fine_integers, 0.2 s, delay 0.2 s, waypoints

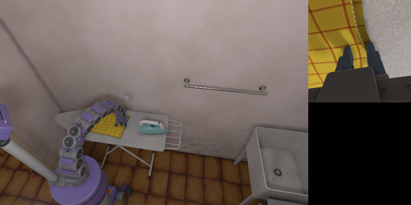R 577 -147 897, 0 0 -100, -6 -100 0, 28. Base. Camera -303 -653 2419, 61 14 -78, 18 -98 -3
57725,-14702,89676,31358,-978,50,2832,0,0,0

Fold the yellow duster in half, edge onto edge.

57725,-14702,89076,31378,-791,27,2832,4,-15,0
